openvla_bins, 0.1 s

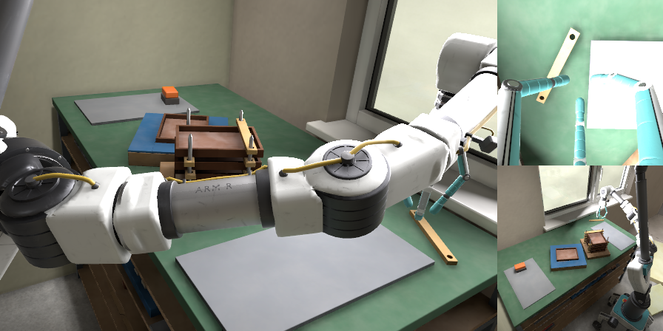R 337 84 826, -8 89 44, -100 -5 -8, 39, tips 0 -26 199, 22 13 200, -22 13 200. Base. Camera 1290, 8 -89 -44

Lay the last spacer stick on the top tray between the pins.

137 132 135 128 128 128 57 128 128 128 128 128 128 128 128 128 128 128 128
